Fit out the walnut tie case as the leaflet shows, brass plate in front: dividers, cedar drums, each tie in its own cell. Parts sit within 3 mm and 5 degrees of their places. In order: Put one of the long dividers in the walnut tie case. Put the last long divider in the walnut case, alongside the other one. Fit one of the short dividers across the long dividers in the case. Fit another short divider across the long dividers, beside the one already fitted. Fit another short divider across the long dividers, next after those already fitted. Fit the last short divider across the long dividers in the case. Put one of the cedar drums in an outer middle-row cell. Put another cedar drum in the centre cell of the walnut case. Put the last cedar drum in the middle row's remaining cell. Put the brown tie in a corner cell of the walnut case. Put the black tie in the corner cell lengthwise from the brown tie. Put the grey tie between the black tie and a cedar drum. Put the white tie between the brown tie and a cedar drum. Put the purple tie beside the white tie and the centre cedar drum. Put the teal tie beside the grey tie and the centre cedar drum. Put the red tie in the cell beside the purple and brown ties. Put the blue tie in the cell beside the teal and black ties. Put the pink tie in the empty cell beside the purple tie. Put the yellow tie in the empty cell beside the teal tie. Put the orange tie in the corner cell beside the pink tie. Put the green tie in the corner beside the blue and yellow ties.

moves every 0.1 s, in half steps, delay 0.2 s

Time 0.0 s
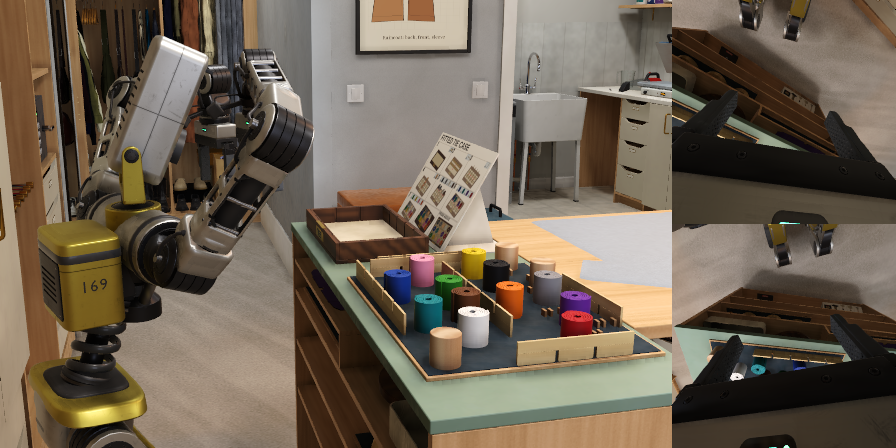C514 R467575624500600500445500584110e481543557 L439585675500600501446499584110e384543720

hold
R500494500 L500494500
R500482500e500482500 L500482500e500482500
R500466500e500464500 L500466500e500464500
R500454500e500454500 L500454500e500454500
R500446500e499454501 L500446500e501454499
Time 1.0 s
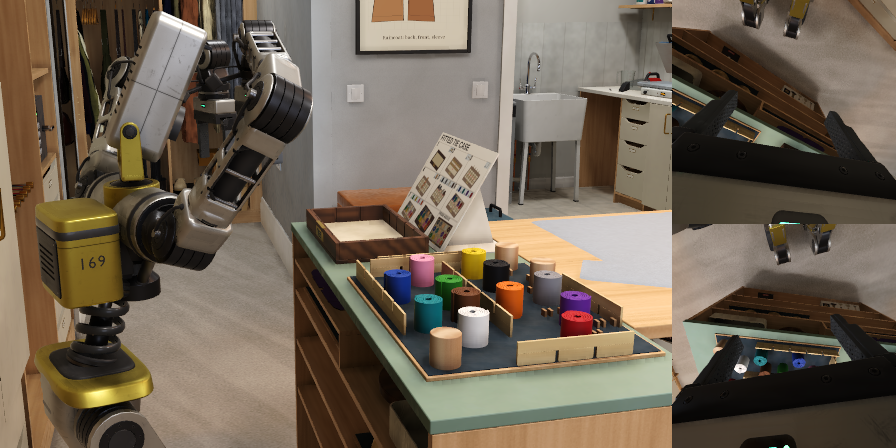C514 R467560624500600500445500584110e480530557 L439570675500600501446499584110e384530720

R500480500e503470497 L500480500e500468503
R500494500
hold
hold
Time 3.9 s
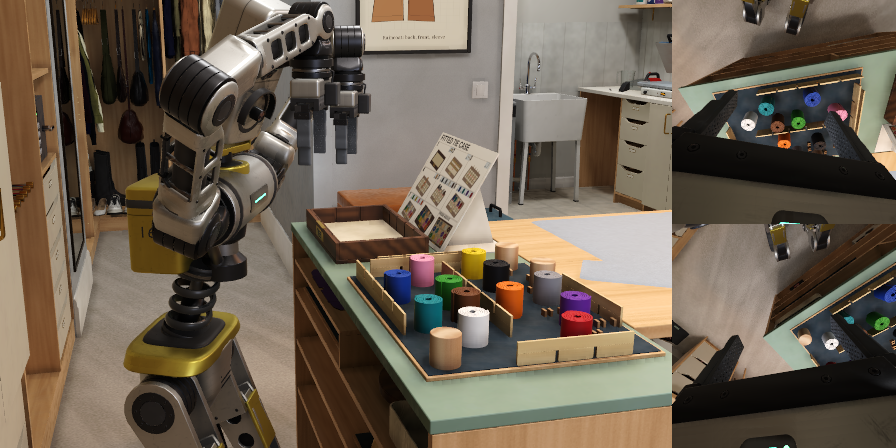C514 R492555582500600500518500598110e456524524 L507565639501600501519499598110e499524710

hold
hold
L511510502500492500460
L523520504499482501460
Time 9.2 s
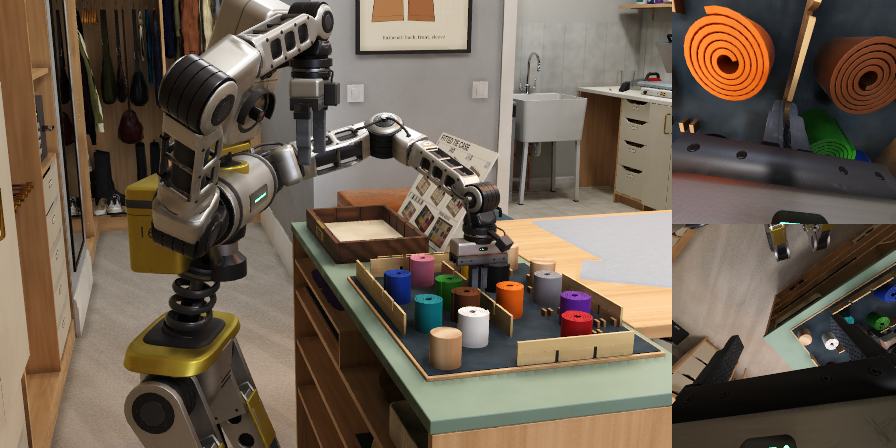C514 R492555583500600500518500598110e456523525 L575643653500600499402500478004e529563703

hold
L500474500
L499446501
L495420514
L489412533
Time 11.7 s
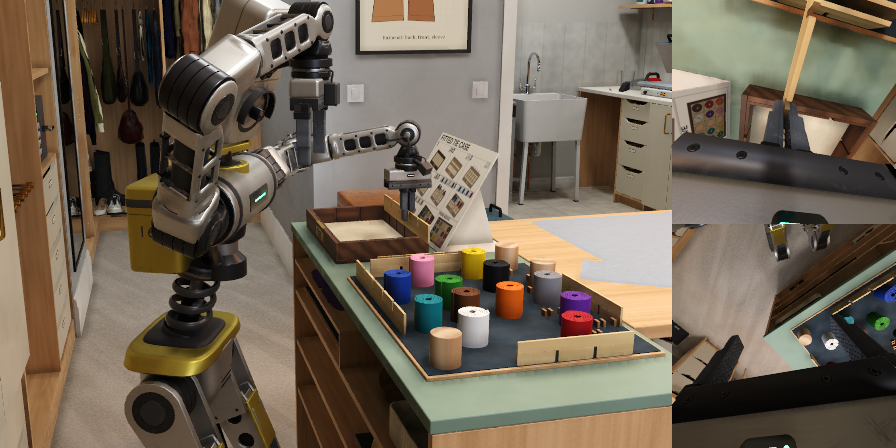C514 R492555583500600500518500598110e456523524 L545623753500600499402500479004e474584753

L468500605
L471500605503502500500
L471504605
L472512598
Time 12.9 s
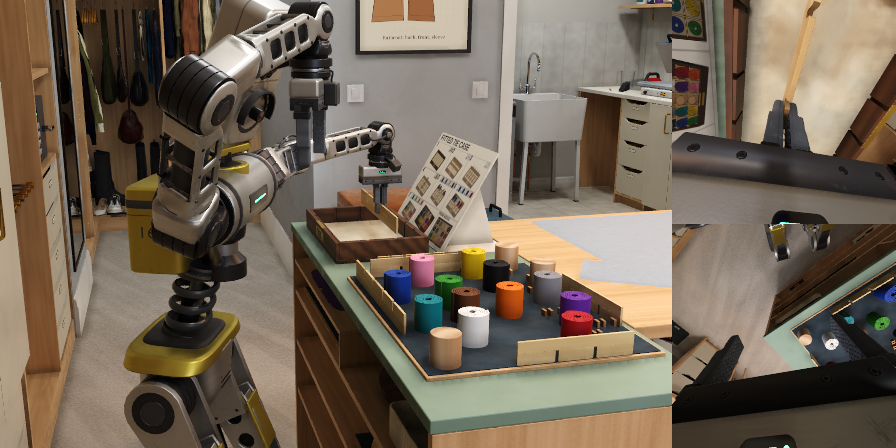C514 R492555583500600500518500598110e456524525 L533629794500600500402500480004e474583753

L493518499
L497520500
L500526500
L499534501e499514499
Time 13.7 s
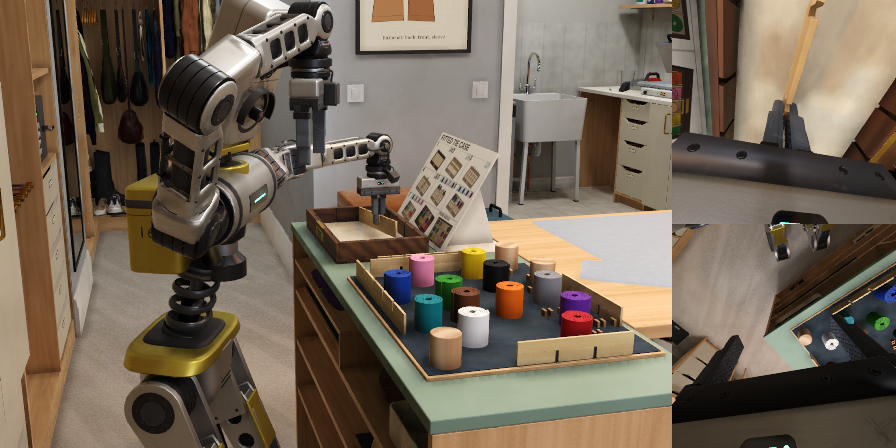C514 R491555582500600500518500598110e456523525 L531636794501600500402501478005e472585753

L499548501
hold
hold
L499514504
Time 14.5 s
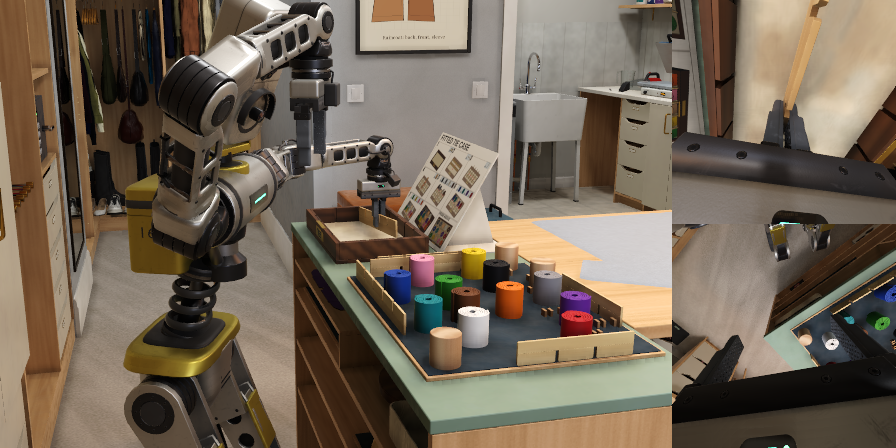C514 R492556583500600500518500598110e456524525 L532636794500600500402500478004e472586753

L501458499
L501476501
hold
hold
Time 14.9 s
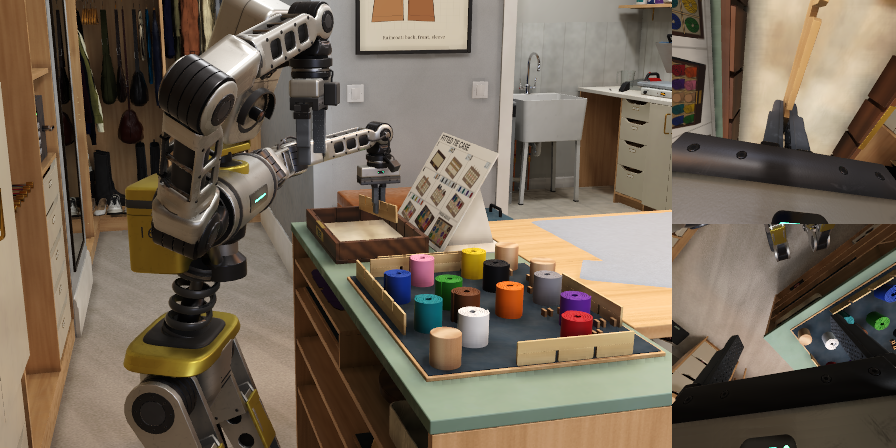C514 R492555583500600500518500598110e456523525 L532628794500600500402500478004e473584753

hold
L499506501507500501500
L499512501513500503500
L499514501516500503500
L499514501516500503500
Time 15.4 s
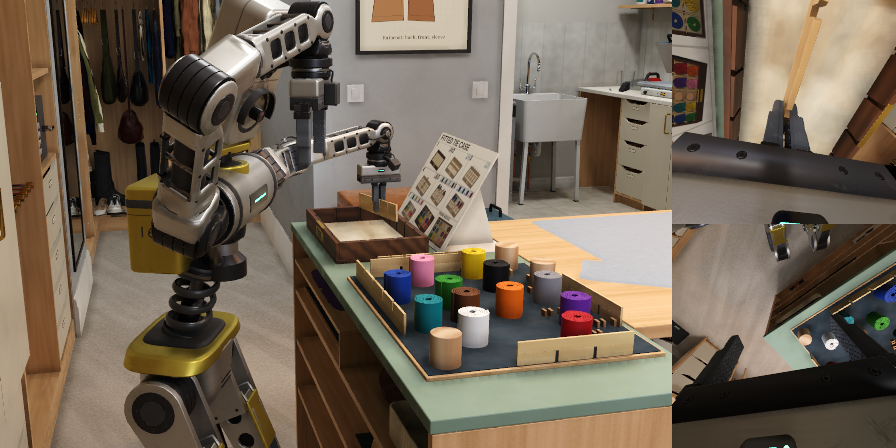C514 R492555583500600500518500598110e456523525 L531628794499600503402500478004e471585753

L499516501511500502500
L499518499
L500520500
L500520500
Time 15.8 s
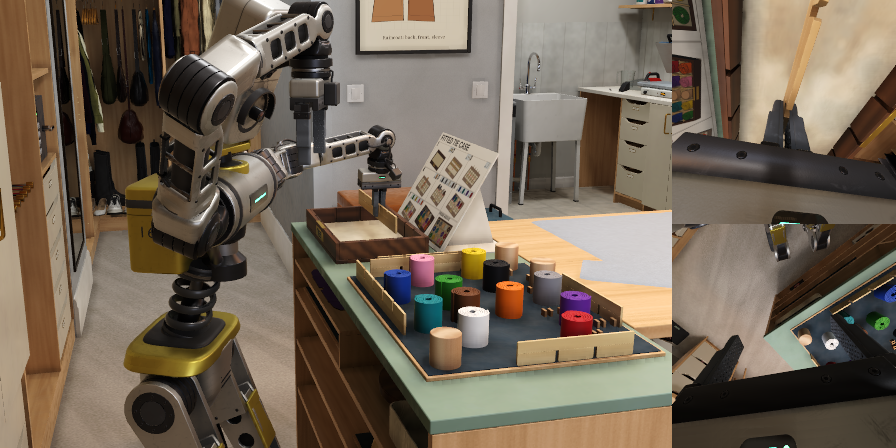C514 R492555583500600500518500598110e456523525 L531632794497599513402500478004e469586753

L500526500
L500532500
L500536500
L500536500e499508499
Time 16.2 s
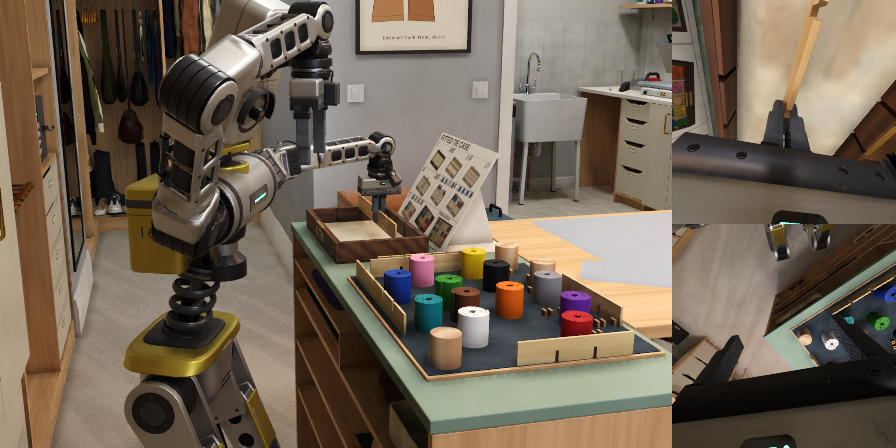C514 R492555583500600500518500598110e456523525 L531637794497599513402500478004e469587753

L500530500
L500522500
L500512500
hold
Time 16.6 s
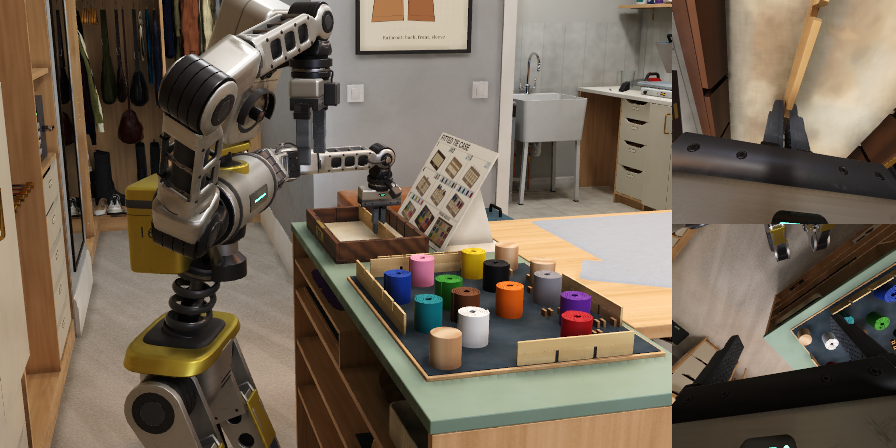C514 R492555583500600500518500598110e456524525 L531644794497599513402500478004e469588753

hold
R506500478500508500500 L499504501501500501514
R514500451500518500500 L499500501
R522500426500528500500 L500476500
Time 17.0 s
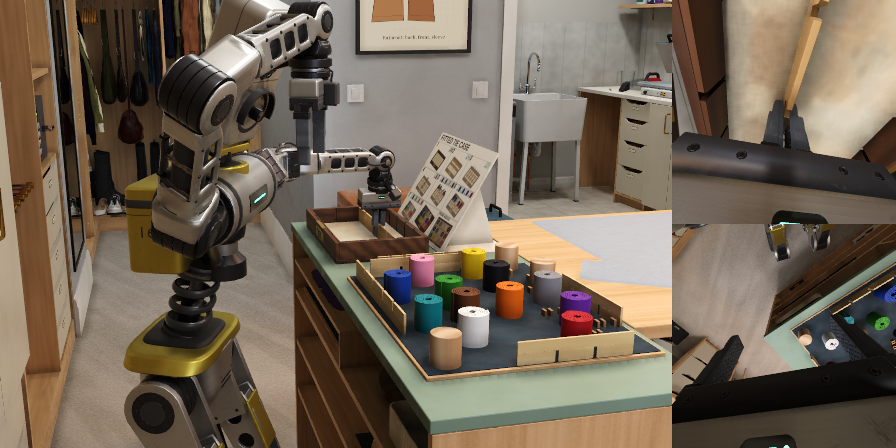C514 R492555582500600500519500598110e455524524 L531644794497599512402500478004e469588753

R526500411500534500500e479530463 L501444499
R526500401500536500500e478530465 L501414499
R528500399500536500500e482530469 L499402492500500500510
R528500399497536500500e483528474 L500432452
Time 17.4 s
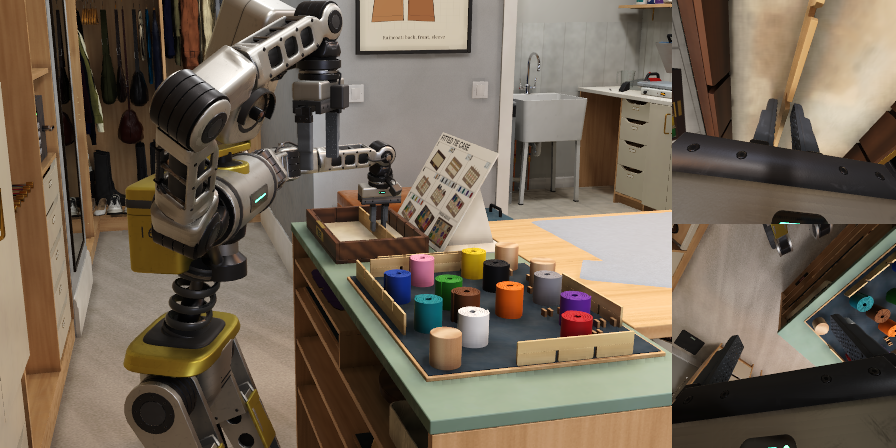C514 R497555566500600501539499592110e452531516 L531637794497599513402500478018e469587753

R528500399497536500500e476514484 L497472409497500500500
R526500401499536499500e473502495 L494494388
R526498401499536499500e476498500 L494500383497500500500
R529500400499536499500e487496502 L495502381496500502500e475498502
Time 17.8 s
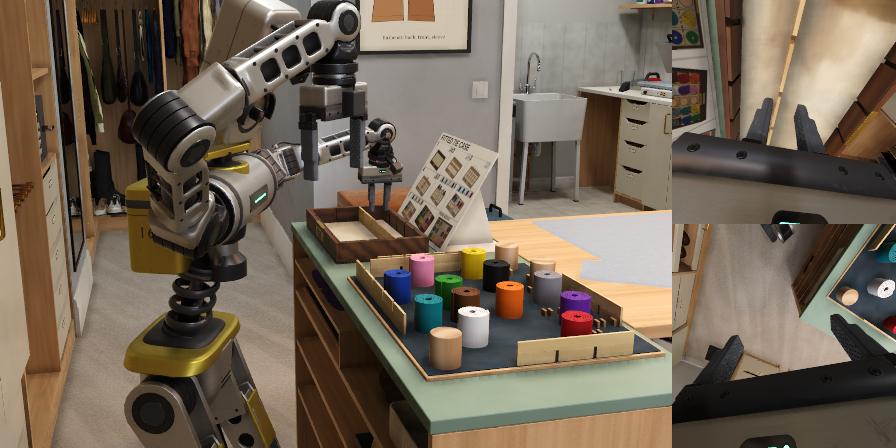C514 R503555544500600500562500578110e447534512 L531625782498599512402500478028e465590753

R529500400500536500500e497496503 L495502381494500500500e482480503
R528498402499536499500e504496504 L494502380494500500500
R527498406497534500500e513496503 L495502378494500500500
R522498424497528500500e516496503 L497502380494502500500
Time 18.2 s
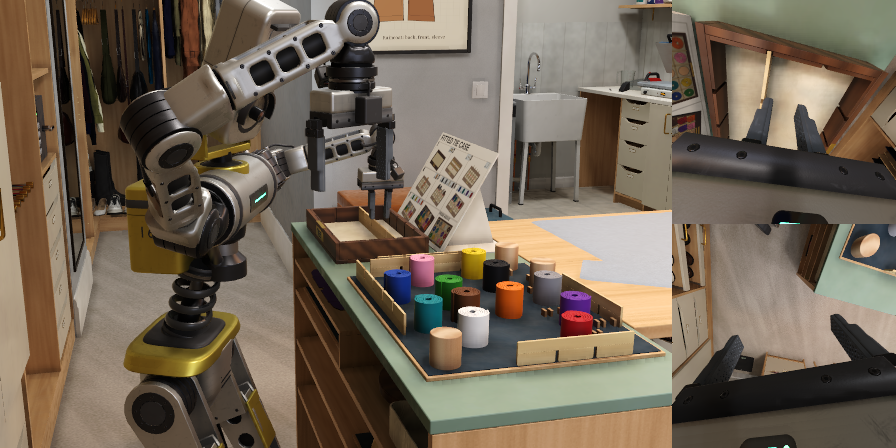C514 R508556523500600501581500559110e446534512 L530625757498599511402500478028e461589754

R515500447499520499500e513498503 L495502381494502500500
R508500473499510499500 L494500380494500500500
L495500381494500500500
L495502381494500500500
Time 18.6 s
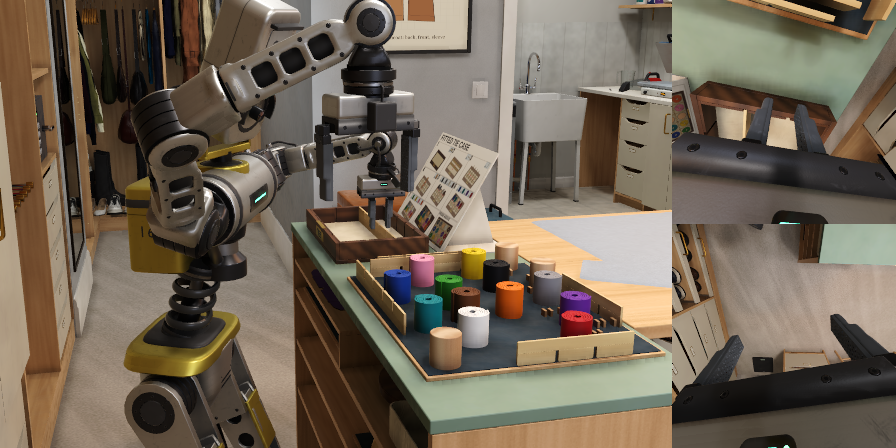C514 R512556509500600501590500543110e449534513 L529625732499600508402500479028e465587754

L494502380
L494500380496500499500
L494500380494500500500
L495502381494500500500
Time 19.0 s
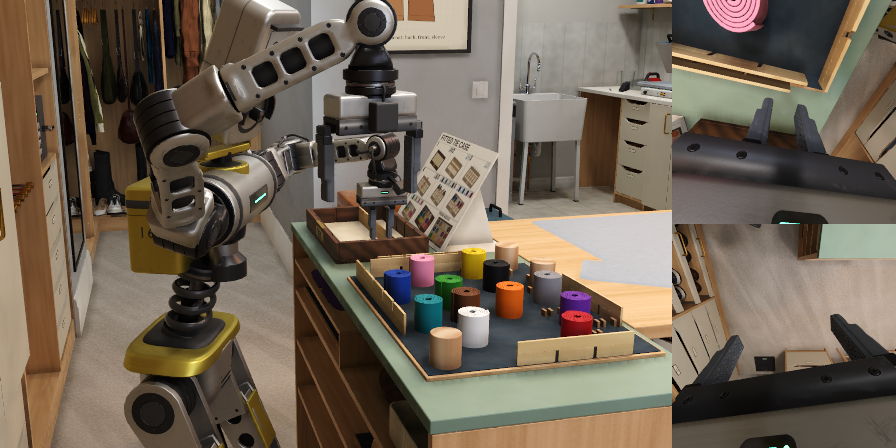C514 R513555509500600500590500543110e449534513 L528625707499600506402500479028e478580752

L495502381494500500500e592454459
L494502380e597446444
L494500380494500500500
L494500383
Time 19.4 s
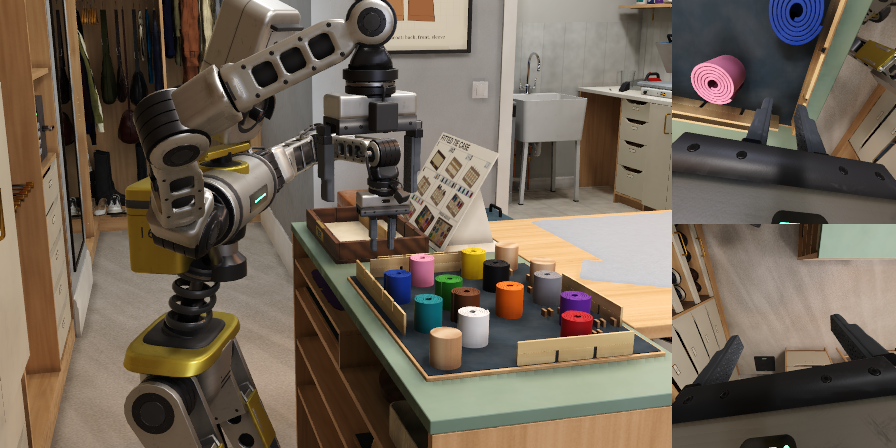C514 R513555509500600500590500543110e449534513 L527625683500600504402501479028e498570744

L496502387494500500500
L494506407
L494508434
L496506465
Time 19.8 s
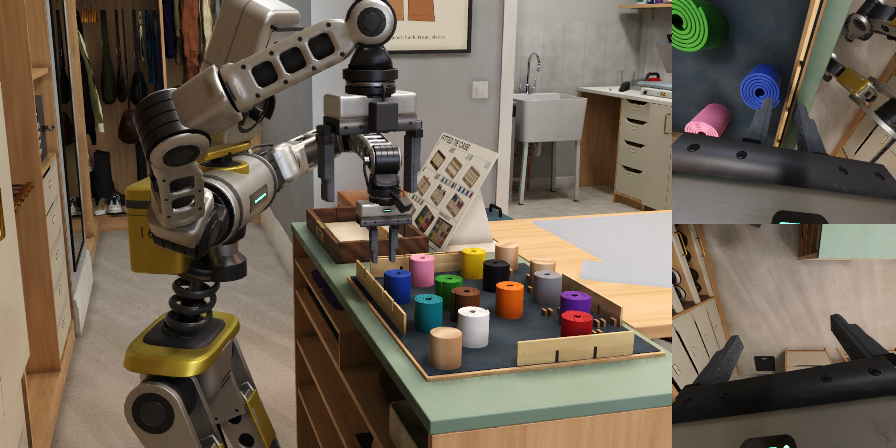C514 R513555509500600500590500543110e449534513 L526625659500600501402500480028e515564728

hold
hold
hold
L501522499
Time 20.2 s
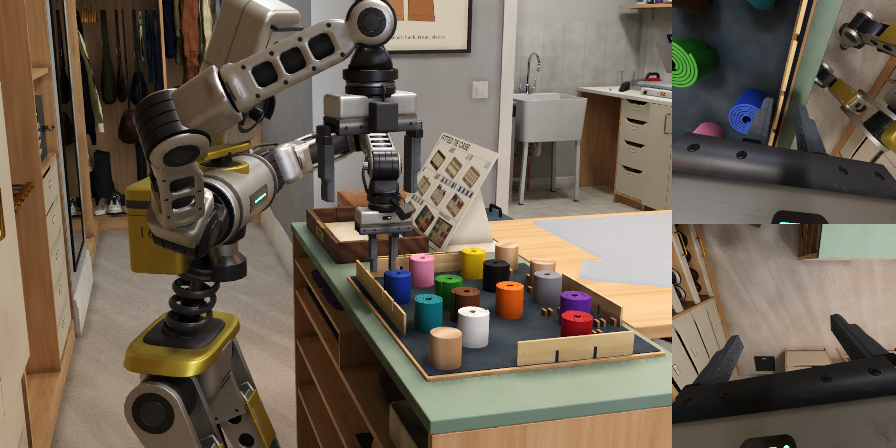C514 R513555509500600500590500543110e449534513 L526626652500600500402500479028e518563724

L501544499
L501562499499500499500e508520497
L503566500
L501556499
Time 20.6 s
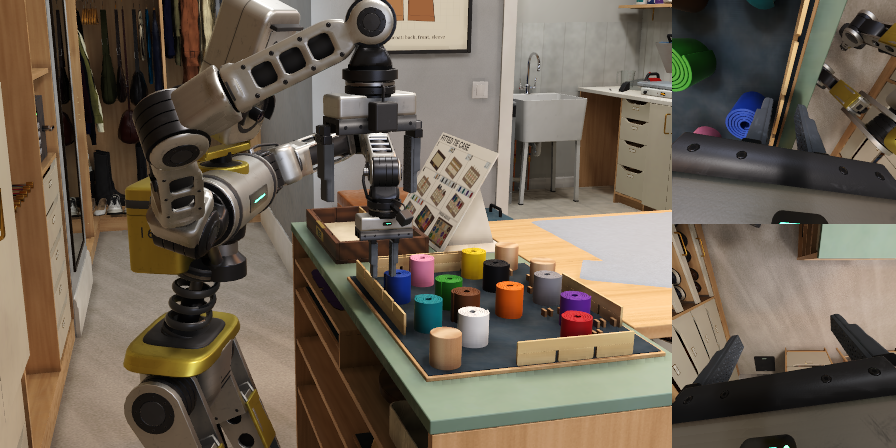C514 R513555509500600500590500543110e449534513 L526632652500600500402500479028e519566723

L500540500
L500520500
hold
hold
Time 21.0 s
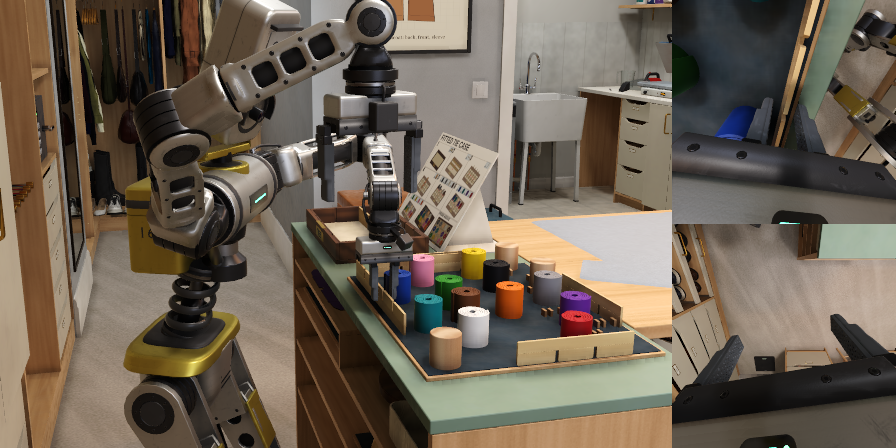C514 R513555509500600500590500543110e449534513 L526643652500600500402500479028e521570722

L500500500500500500472
hold
hold
hold
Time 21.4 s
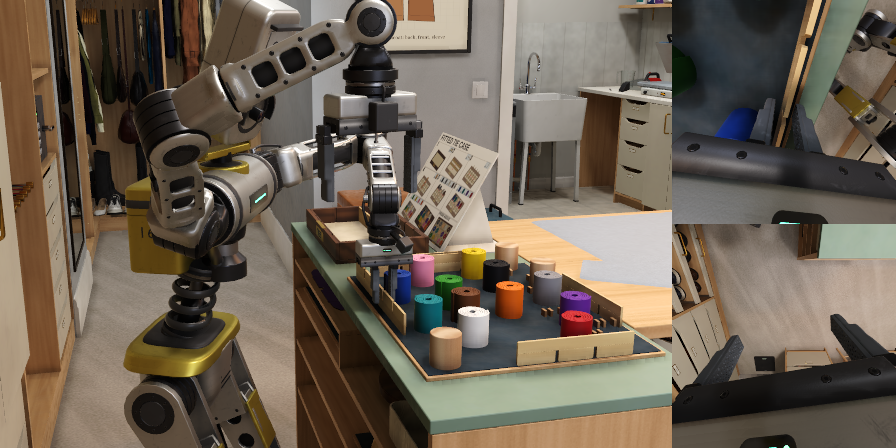C514 R513555509500600500590500543110e449534513 L526643652501600499402500479005e521570722

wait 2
L500476500
L500448503
L499420513
L496412531
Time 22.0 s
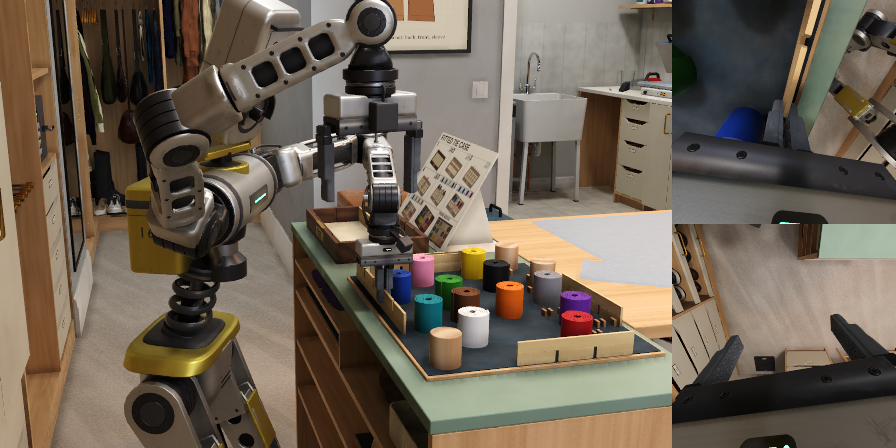C514 R513555509500600500590500543110e449534513 L526640652501600499402500479004e520568723

L494430561
L493458590e423506579
L491482604e409524582
L491494607
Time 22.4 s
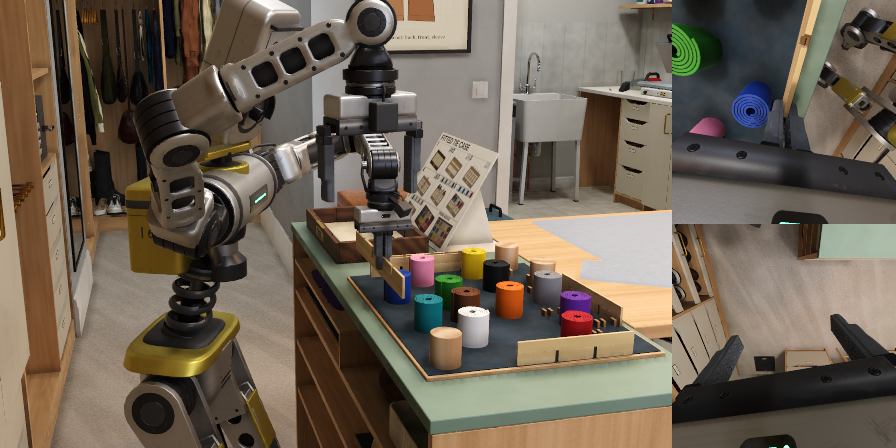C514 R513556508500600500590500543110e449534513 L526624662501600499402501479004e508566735

L491500610501500501500
L493502611
L491502610
L491500610
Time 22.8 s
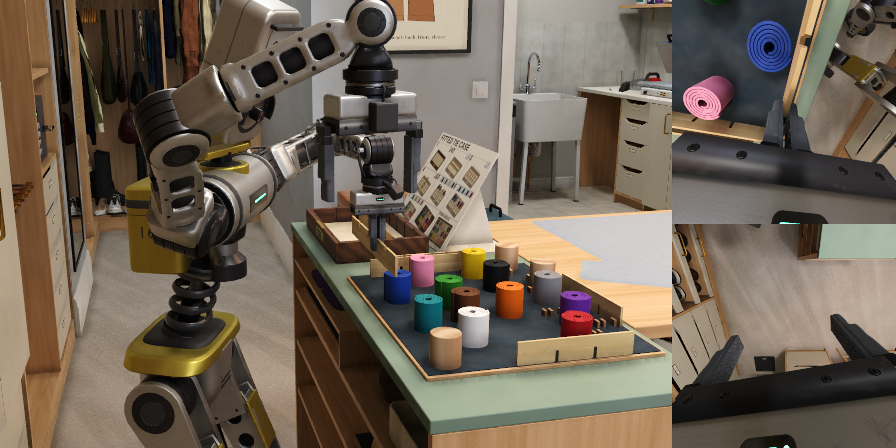C514 R513555509500600500590500543110e449534513 L524622685500600499402500479004e486576750

L493500611
L491502612e415548508
L491502612
L493502611e433524500
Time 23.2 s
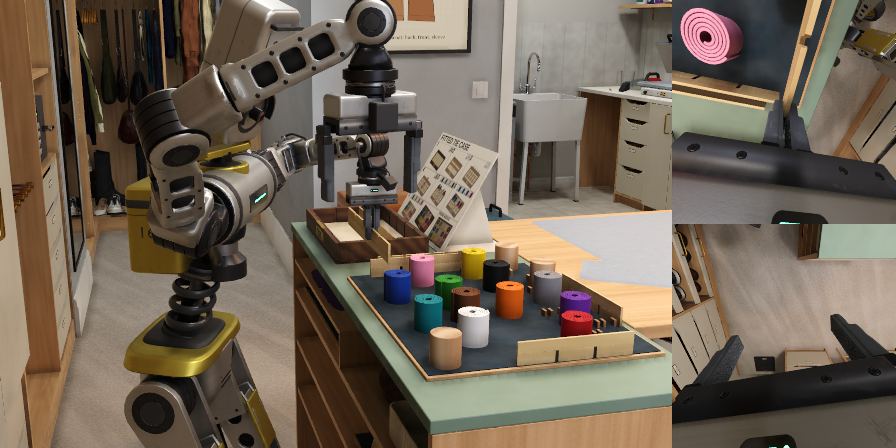C514 R513555509500600500590500543110e449534513 L522622708500600499402500479004e466586754

L493502611e439500500
L491500612e449482498
L491500612e454474497
L491500612e462466498
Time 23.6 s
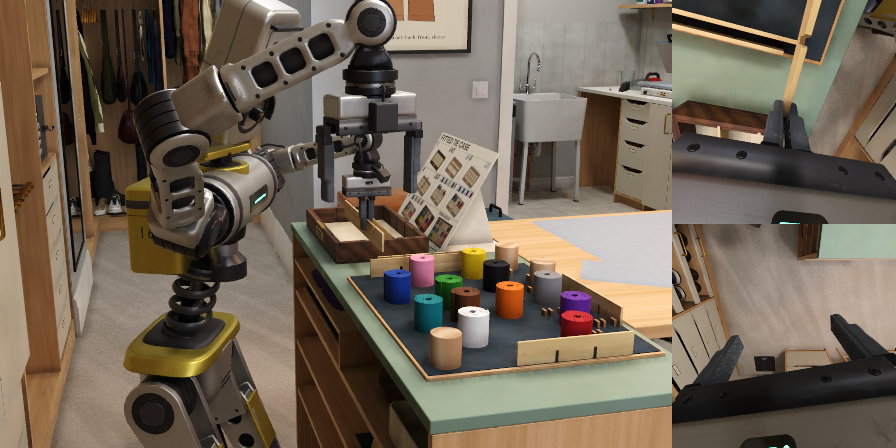C514 R513555509500600500590500543110e449534513 L520623731500600499402500479004e453588753

L494500612
L494498612
L491500612
L490502611
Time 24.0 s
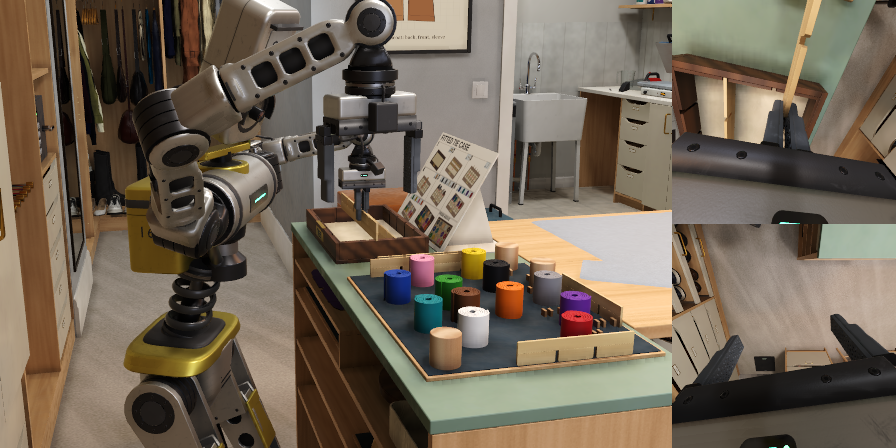C514 R513555508500600500590500543110e449534513 L518622754500600499402499479004e448583753

L491506610e514498502
L494514604503500500500e521500503
L496526574e517502502
L498534541
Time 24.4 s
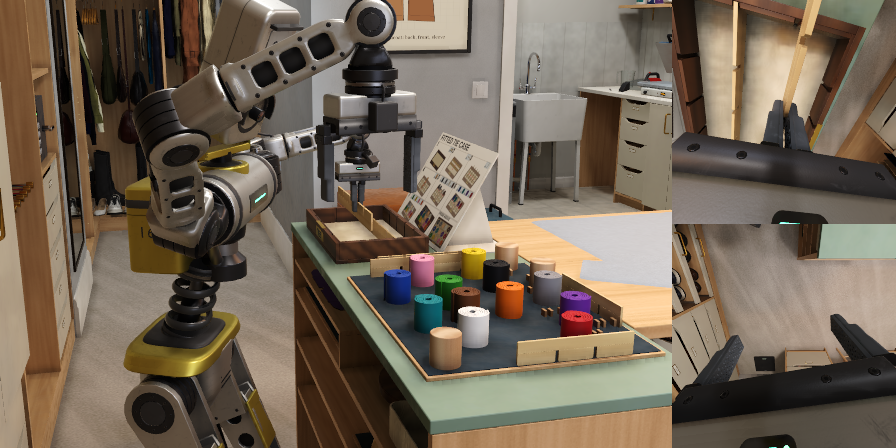C514 R513556509500600500590500543110e449534513 L516623777500600498402499479004e450582753

L500524518
L500510506503500500500
hold
hold
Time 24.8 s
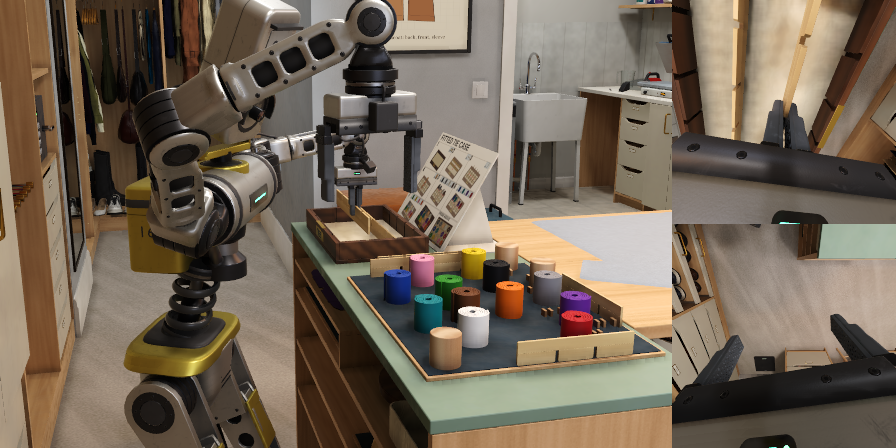C514 R513555509500600500590500543110e449534513 L515628786500600499402500479004e451582754

L496506499
L491514498500498500500
L494518498
L499520499
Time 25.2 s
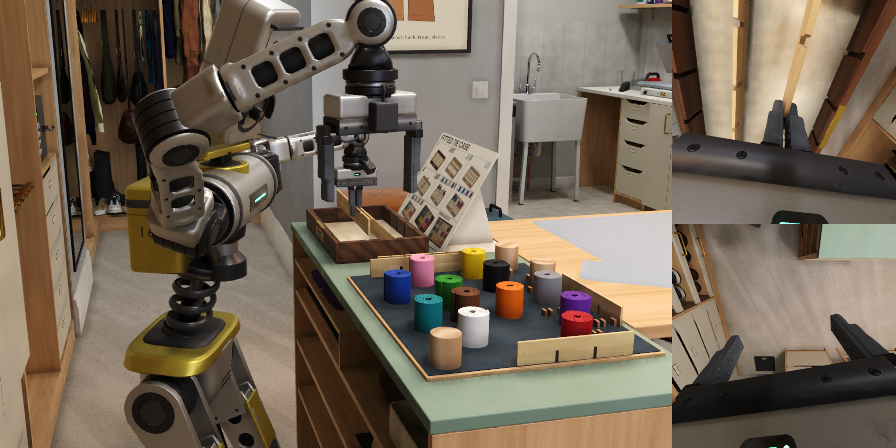C514 R513555509500600500590500543110e449534513 L515630785500600500402500479004e450583753

L500526500
L499532501
L499536501
L500538500
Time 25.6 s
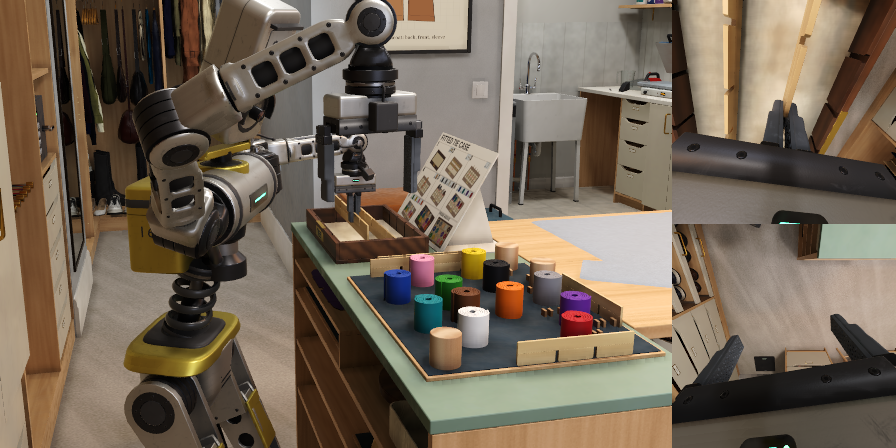C514 R513555509500600500590500543110e449534513 L514635785500600500402500479004e449583753

L500532500
L500522500
L500510500
hold
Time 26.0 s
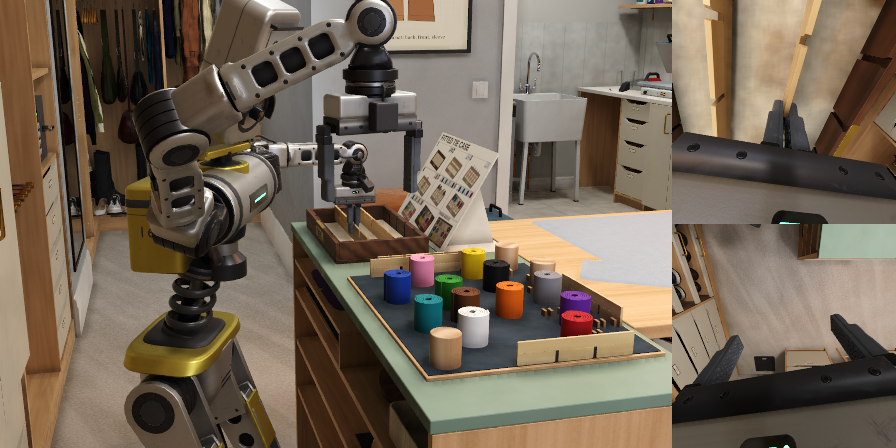C514 R513555509500600500590500543110e449534513 L514642785500600500402500479004e449583753

L500502500
hold
L500502500501500501514
hold
hold
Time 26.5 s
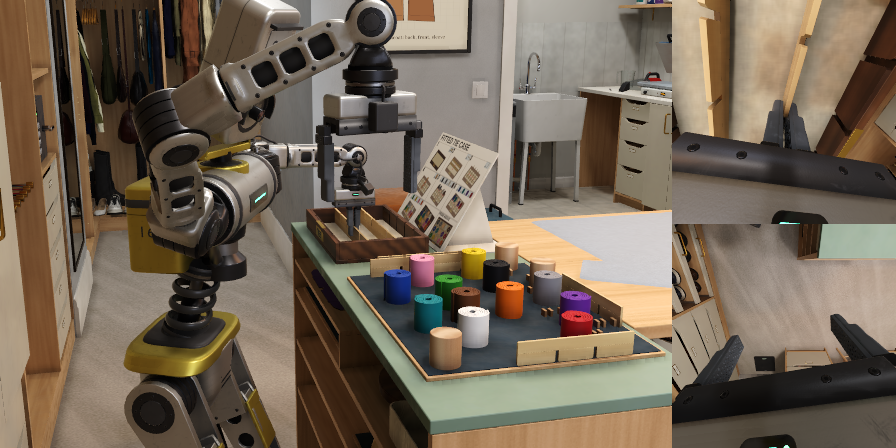C514 R513555509500600500590500543110e449534513 L514643785500600500402500478018e449583753

hold
L500496500
L500472500e500508500
L501446499
L502422491500494500500
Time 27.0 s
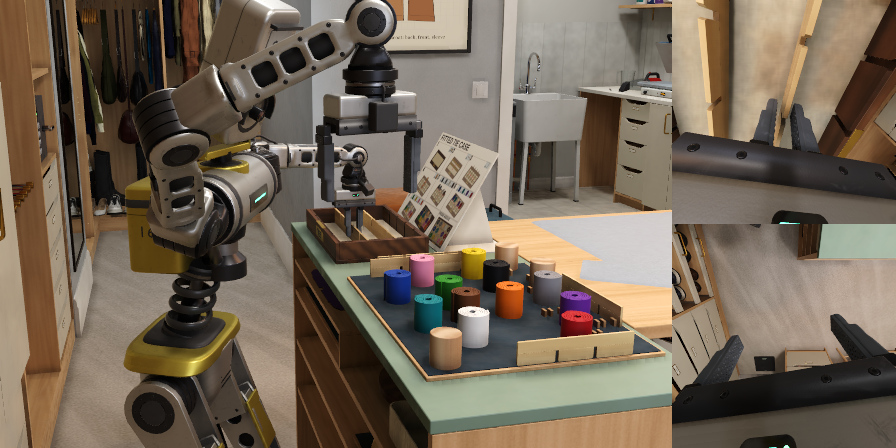C514 R513555509500600500590500543110e449534513 L514642785500600501402500479018e449583753

L502416480500488500504
L504444459500478500500
L506480442500466500500
L509498433499462501500e487510497
